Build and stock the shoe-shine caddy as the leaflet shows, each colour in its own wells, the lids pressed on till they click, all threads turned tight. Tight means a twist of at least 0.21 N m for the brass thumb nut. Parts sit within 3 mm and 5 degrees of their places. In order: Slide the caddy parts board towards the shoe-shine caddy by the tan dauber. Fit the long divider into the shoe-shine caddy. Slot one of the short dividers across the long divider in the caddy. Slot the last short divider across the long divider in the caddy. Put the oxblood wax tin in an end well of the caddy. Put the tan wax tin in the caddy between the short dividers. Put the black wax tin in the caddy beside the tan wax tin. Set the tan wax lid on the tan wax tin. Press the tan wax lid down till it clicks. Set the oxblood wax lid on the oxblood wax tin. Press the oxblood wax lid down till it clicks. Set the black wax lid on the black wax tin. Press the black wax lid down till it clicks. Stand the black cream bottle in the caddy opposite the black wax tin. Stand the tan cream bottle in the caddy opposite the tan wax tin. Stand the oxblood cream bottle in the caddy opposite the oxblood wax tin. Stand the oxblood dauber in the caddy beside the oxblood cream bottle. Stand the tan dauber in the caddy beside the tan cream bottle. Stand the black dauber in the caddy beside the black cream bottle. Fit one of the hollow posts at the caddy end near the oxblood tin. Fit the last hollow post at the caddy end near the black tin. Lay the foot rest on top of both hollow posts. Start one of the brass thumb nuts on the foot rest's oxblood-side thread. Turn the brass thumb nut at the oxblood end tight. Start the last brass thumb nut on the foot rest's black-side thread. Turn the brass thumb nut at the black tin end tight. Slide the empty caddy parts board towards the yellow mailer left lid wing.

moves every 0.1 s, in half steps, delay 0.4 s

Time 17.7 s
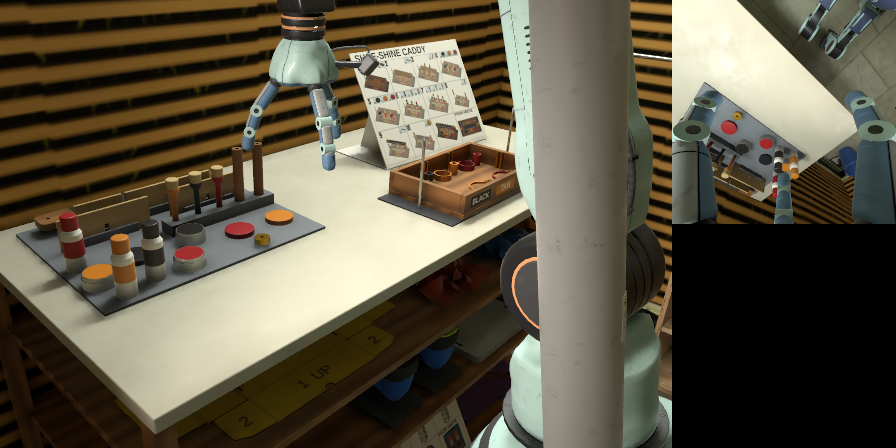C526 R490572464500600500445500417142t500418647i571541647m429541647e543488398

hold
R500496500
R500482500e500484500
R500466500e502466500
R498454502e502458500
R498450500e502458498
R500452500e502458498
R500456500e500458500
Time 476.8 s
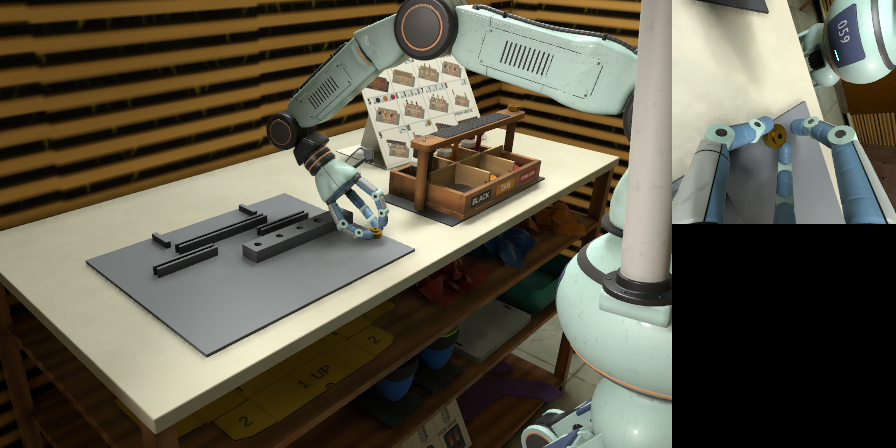C526 R522629515566564461483461409026t500478647i515508645m481513646e540535505

R503496486518500532500t500506498i497498499m506493497
R503496484520502533500
R503496484520502533500i499499500
R505496487520500531500
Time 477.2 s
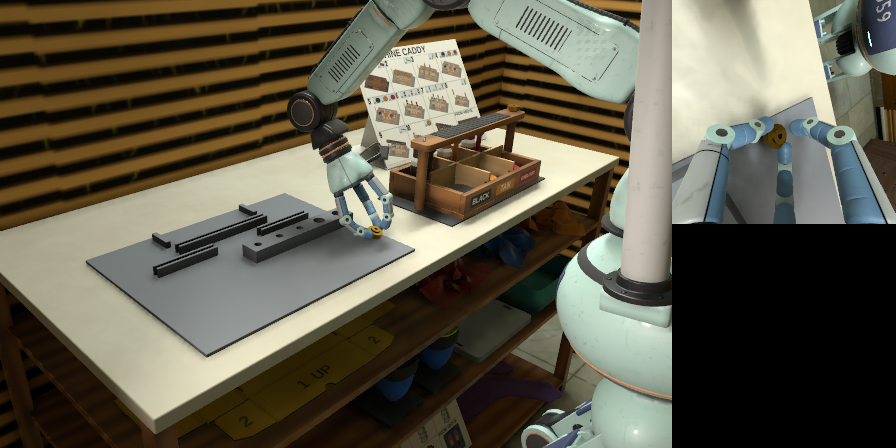C526 R523628513551581471491471405025t500478647i514508645m481513646e546516501

R505498487520500531500
R505500487518500532500
R504502489518500532500
R506502491520500531500
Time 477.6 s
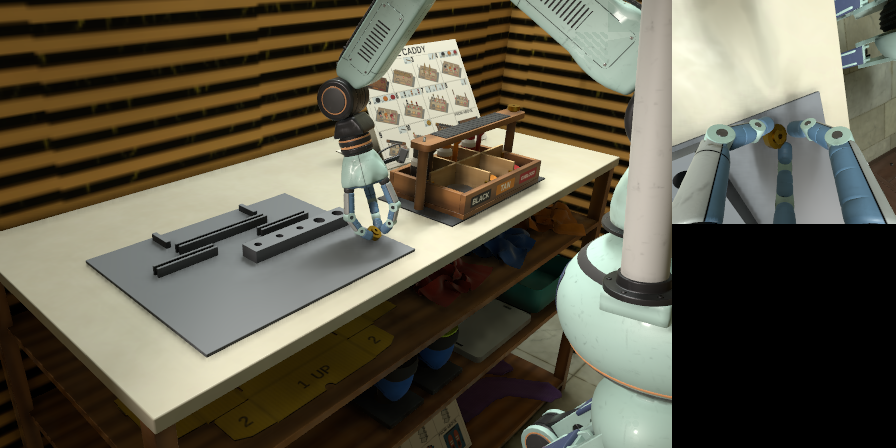C526 R523628510528594483496484401023t500478647i511506644m481513646e553500496

R506502491521500529500
R504502493517500526500
R503500495510500518500
R501500496506500511500
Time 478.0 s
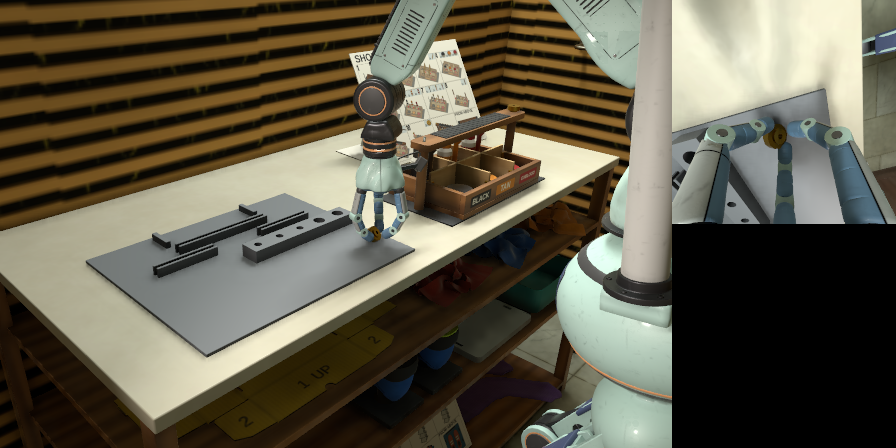C526 R523628507502600499498499400023t500478647i511506644m481513646e560490491

hold
hold
hold
R500502500
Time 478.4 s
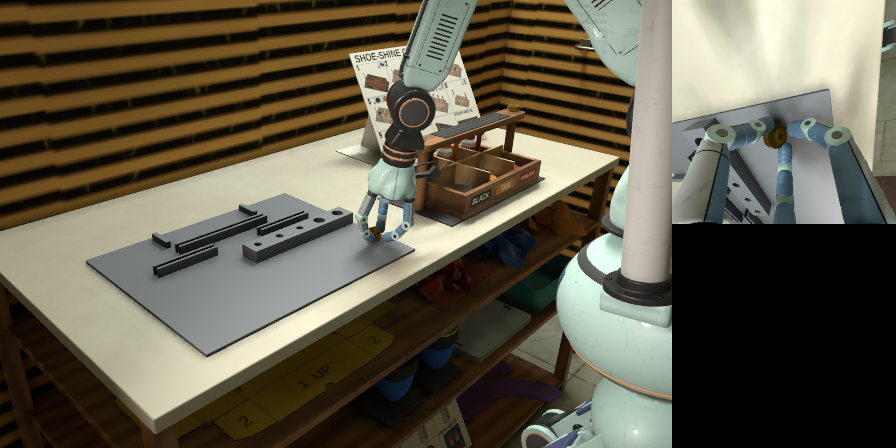C526 R524628506486598510498510401023t500478647i511506644m481513646e564486488

R500504498
R502504498
R502502498
R502502498
R504502499
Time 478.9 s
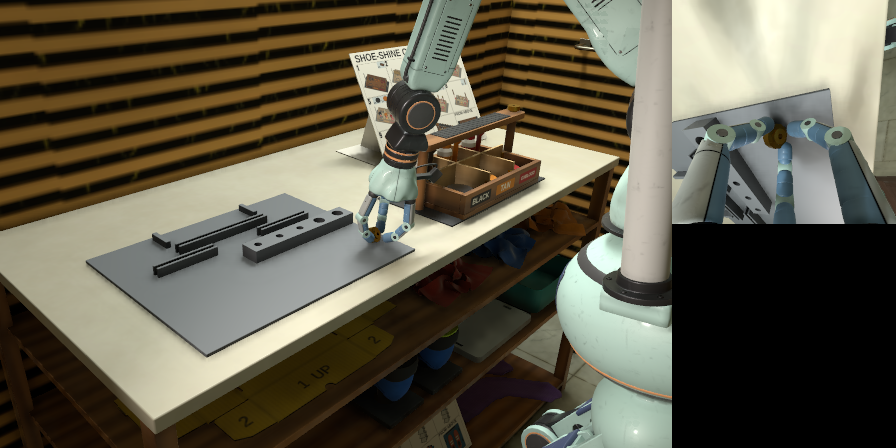C526 R524629506485598511498510401023t500478647i511506644m481513646e564486488

R505502497
R505504497
hold
R504504499m505492498
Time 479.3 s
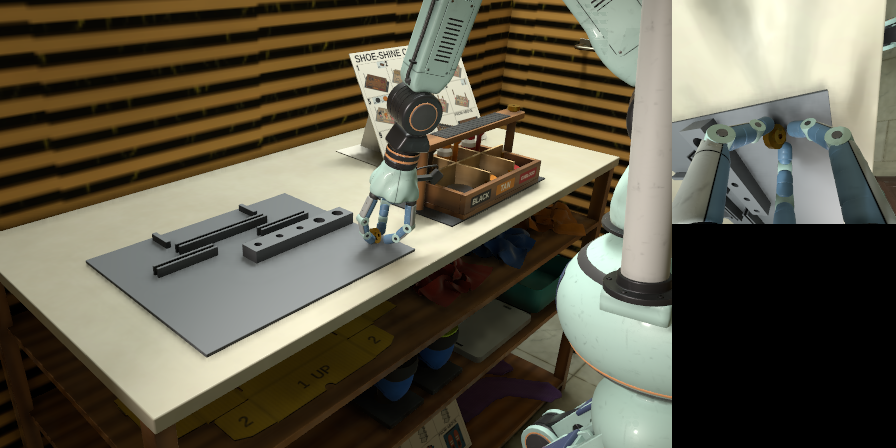C526 R524629506485598511497510401022t500478647i511506644m481513646e564486488

hold
hold
hold
hold
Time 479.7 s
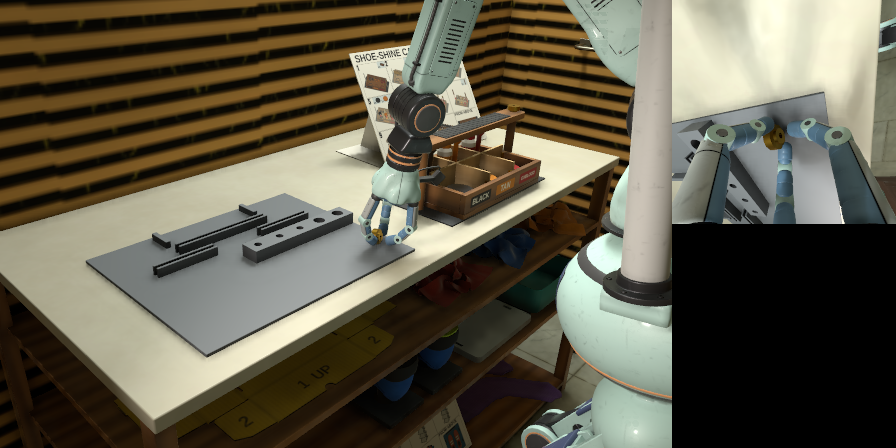C526 R525630505485598511497510401022t500478647i511506644m481513646e564486488

hold
R502500502498500498500
R502500500495500493500
R502500498494500491500
R503500496493500493500
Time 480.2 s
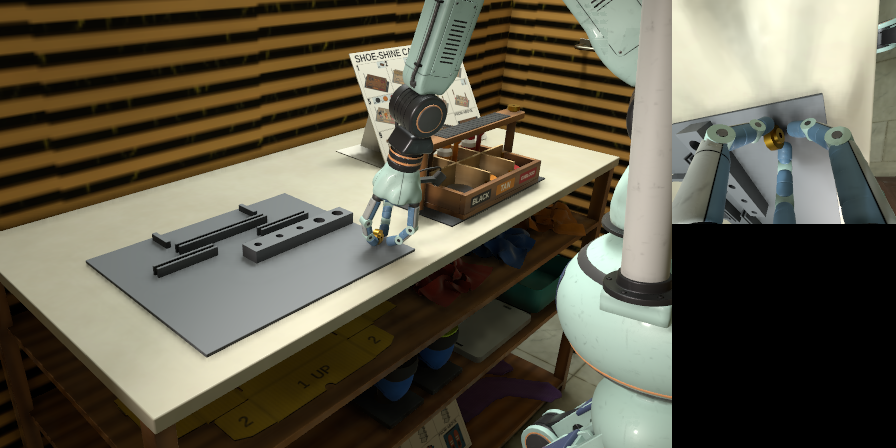C526 R525630505485598511498510401022t500478647i511506644m481512647e564486488

R503502496493500493500
R505502497494500491500
R505502497494500491500
R502502498493500493500
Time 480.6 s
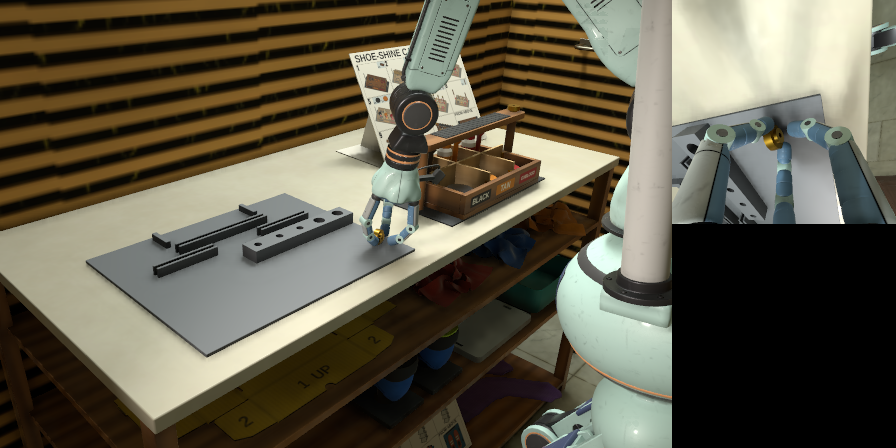C526 R526630505488599509498508400023t500478647i511506644m480512647e563486488

R502504498493500493500
R502504498494500491500
hold
Rt500505498m505496498
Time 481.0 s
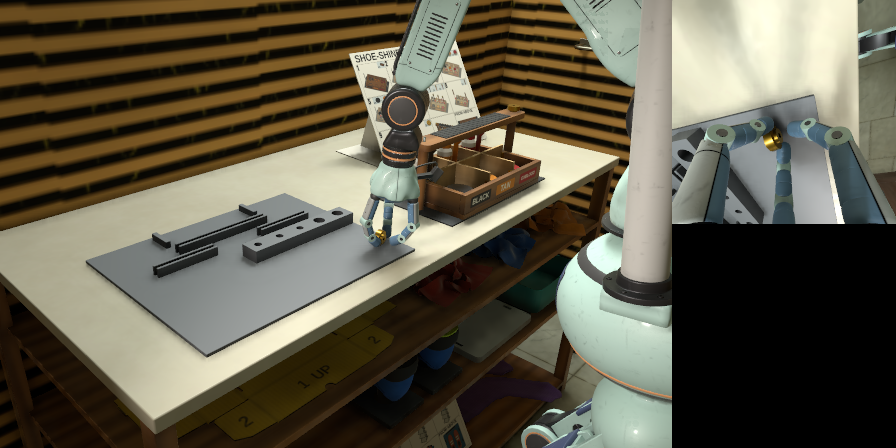C526 R527630504495600503498503400023t500478647i511506644m480511647e563487489

Rt500502499m502498499
Rt500499500i501501500m499500500
Rt500497500i503502500m497501500
Rt500495500i505503500m495502500
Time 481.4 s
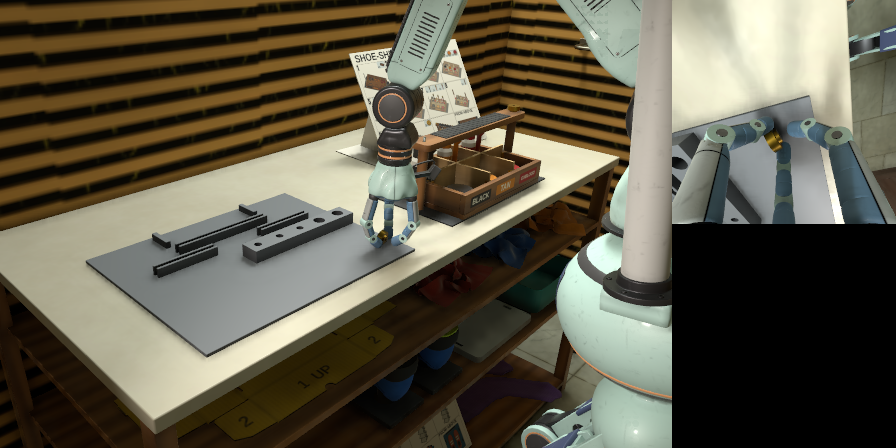C526 R527630504500600499498499400023t500478647i511506644m480511647e562488490

Rt500493500i510506502m494503500
Rt500495500i510506502m496502500
Rt500498500i508505502m499501500
Ri505503502
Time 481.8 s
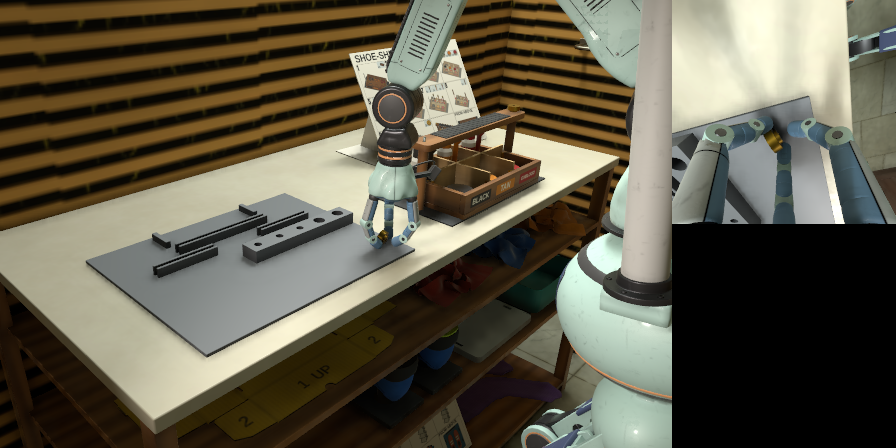C526 R527630504500600499498499400025t500477647i512507644m479512647e562488490

Rt500501500i503502501
hold
hold
R500502500t500502499i497498499m503498499
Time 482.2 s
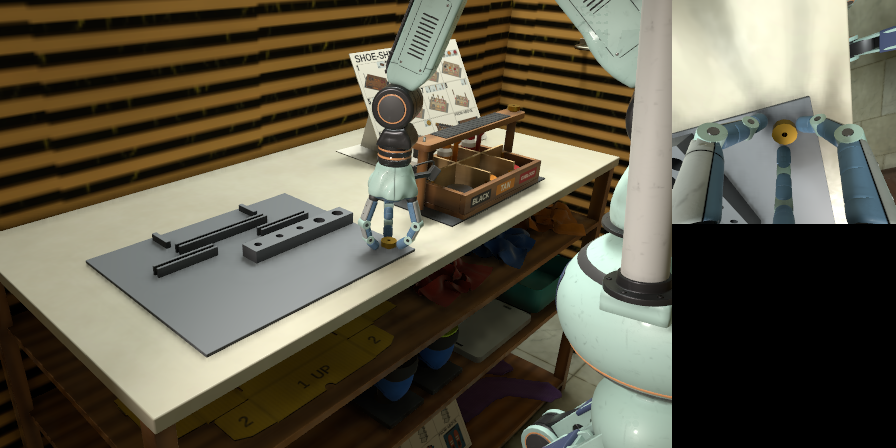C526 R527630504500600499498499400040t500470647i521512645m474515647e562488490

R500502500498500500500t500506498i492495497m508495497
R500502498t500502499i498499499m503498499
R500502498t500505499i494497498m507496498
Rt500500501i500500501m500500501
Rt500504499i495497499m505497498
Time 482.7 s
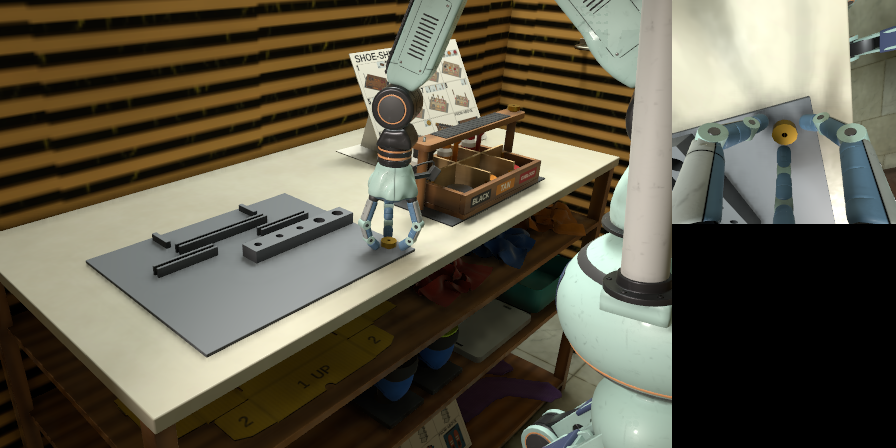C526 R527630504500600499498499400042t500471647i525514646m475514647e562488490

Rt500502501i499499502m501499501
Rt500503501m502499502
Rt500498501i502501501m498502501
Rt500502499i496498498m504498498
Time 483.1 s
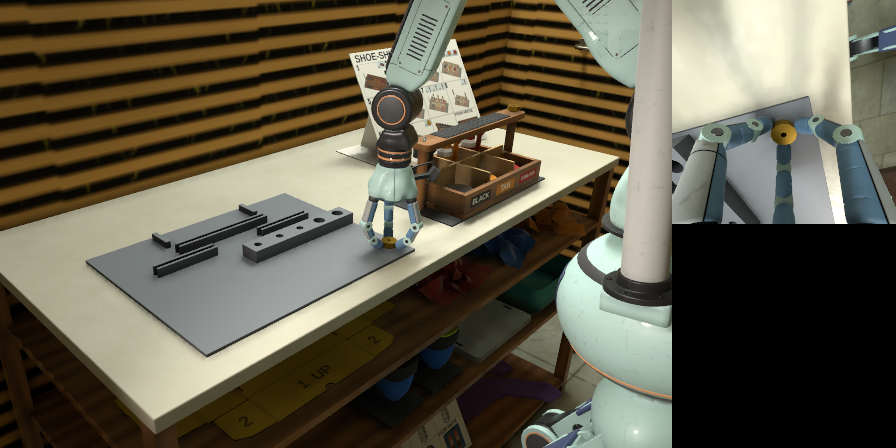C526 R527631503500600499498499400029t500476645i519511645m481511645e562489490

Rt500506497i491495495m509495495
Rt500512495i486492493m514492493
Rt500511496m513493494
Rm512494495
Rt500509497
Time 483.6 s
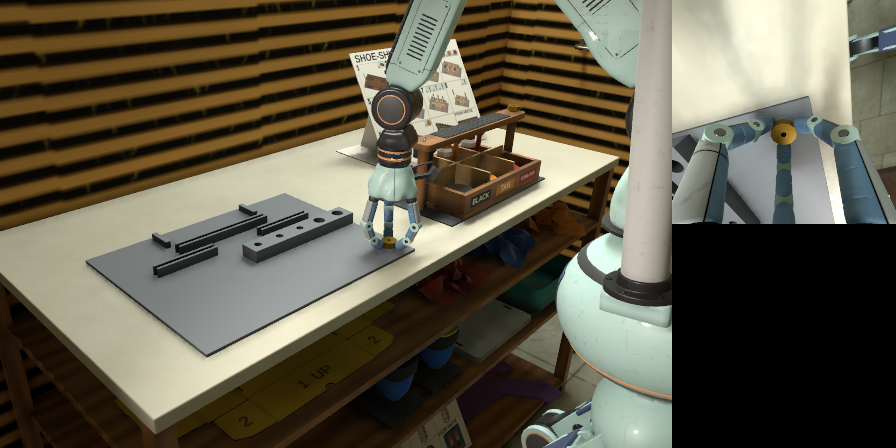C526 R527631503500600499498499400027t500477646i518510646m482510646e562489490

hold
hold
R500492500
R498482502
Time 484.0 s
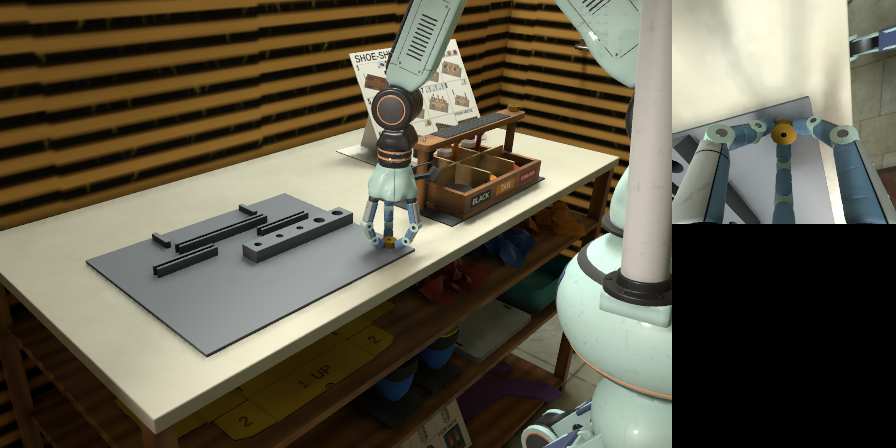C526 R527631503500600499498499400023t500479646i517510645m483509645e562489490

R497472505
R496464511
R491458525500496500500
R486456536500492500500
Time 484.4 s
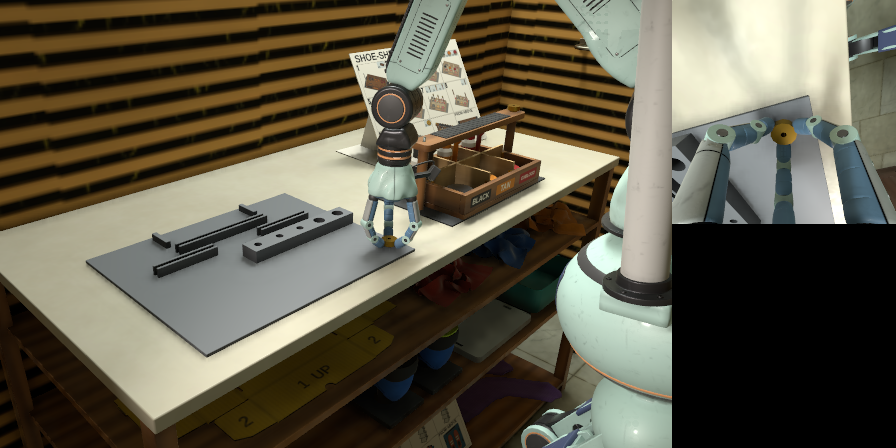C526 R527630503500600499498499400024t500479646i517510645m483509645e562488490

R482452545500488500500
R481448553500486500500
R488444557500486500500
R498440557500486498500
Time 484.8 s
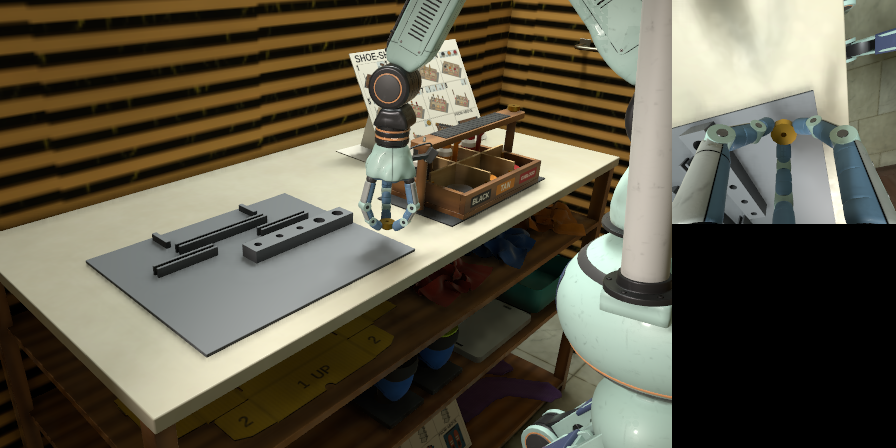C526 R526622506500600499499499400024t500479646i517510645m483509645e566484489

R511438555500486498500
R522438552500486500500
R533440550500486500500
R541444547502486500500t500509496i488492495m513495494
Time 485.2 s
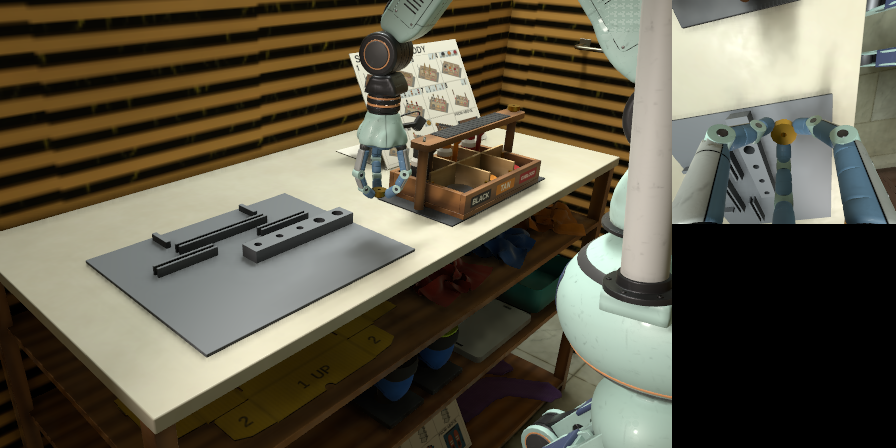C526 R523610519500600498510498401024t500479646i517510645m483509645e571482490

R546452546502486500500
R548458547500486498500
R546472546500488498500
R542488545500490500500i486493493m511494494
